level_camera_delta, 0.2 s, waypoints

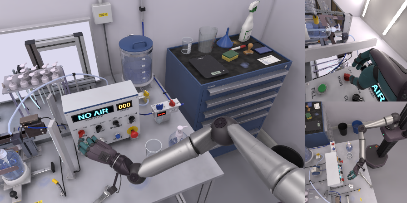R -261 728 560, -61 21 77, -63 -72 -30, 24, tips 15 27 124, 24 67 125, 6 66 125, -10 40 66, -21 39 59. Camera 1756, 0 67 74, 100 0 0

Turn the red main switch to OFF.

R481505531500500500499t500501500i500497500m500498500r500500500l500500499
